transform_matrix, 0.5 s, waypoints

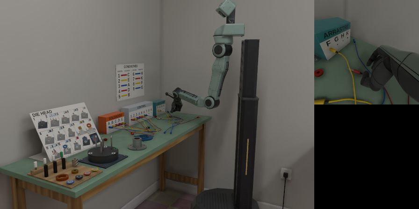R 484 -369 49, 32 -10 -94, -31 -95 0, 10, tips 22 36 128, 23 77 131, 8 53 90, -13 48 80. Base. Camera 202 2208 586, 16 -97 -18, -99 -16 0
matrix: 0.894 -0.309 0.324 0.484 -0.291 -0.951 -0.104 -0.369 0.340 -0.001 -0.940 0.049; gripper: 0.010; thumb: 0.022 0.036 0.128; index: 0.023 0.077 0.131; middle: 0.008 0.053 0.090; ring: -0.013 0.048 0.080
base: 0.000 0.000 0.000

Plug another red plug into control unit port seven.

matrix: 0.891 -0.318 0.323 0.510 -0.299 -0.948 -0.109 -0.378 0.341 0.000 -0.940 0.009; thumb: 0.022 0.036 0.129; index: 0.023 0.078 0.131; middle: 0.008 0.053 0.089; ring: -0.013 0.049 0.079
